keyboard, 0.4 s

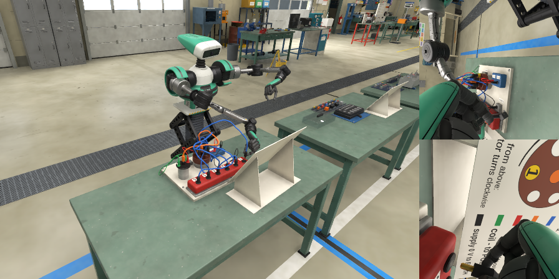R 241 787 1284, -62 39 -69, 74 0 -67, 1, tips 12 35 124, 16 58 126, 7 45 63, -10 43 56, -22 42 51. L 442 611 1715, 6 82 -56, 99 0 10, 16, tips 15 -25 124, 15 -69 125, 6 -43 74, -10 -40 66, -21 -39 59. Base. Camera 917, 2 48 88, 100 -4 0

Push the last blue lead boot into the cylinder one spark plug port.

R> x1
